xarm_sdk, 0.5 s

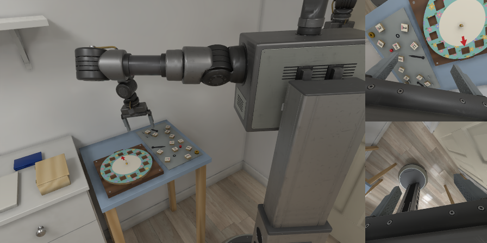R 453 -357 487, 0 0 -100, 0 -100 0, 110. L 305 574 197, 5 -14 -99, 10 99 -14, 110. Camera -621 376 755, 86 -1 -50, -3 -100 -4
right.set_servo_cartesian([453.4, -357.4, 487.1, 180.0, 0.0, 0.0])
right.set_gripper_position(850)
left.set_servo_cartesian([304.8, 573.7, 196.8, -172.0, 3.6, 174.8])
left.set_gripper_position(850)

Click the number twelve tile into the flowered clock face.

right.set_servo_cartesian([453.5, -357.9, 487.1, 180.0, 0.0, 0.0])
left.set_servo_cartesian([320.9, 519.5, 118.5, -175.0, 2.2, 157.3])
